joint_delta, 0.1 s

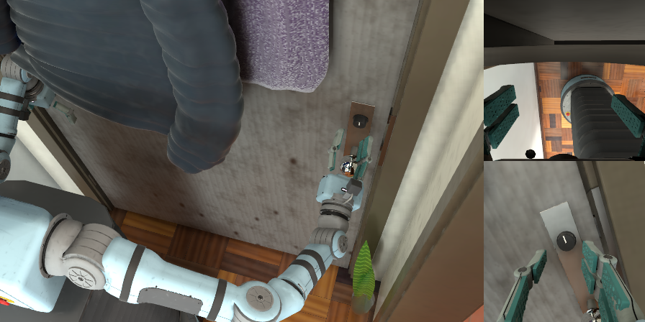R joints -23 77 73 48 35 -126, 461 -589 1128, 100 2 5, 4 -93 -37, 50. L joints 33 0 80 0 -113 0, 455 212 905, 0 0 -100, 0 -100 0, 120. Torso joints 429. Camera -174 -631 2341, 39 19 -90, 29 -95 -8

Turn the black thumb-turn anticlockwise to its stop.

R591473493353416671500 L500500500500500500500
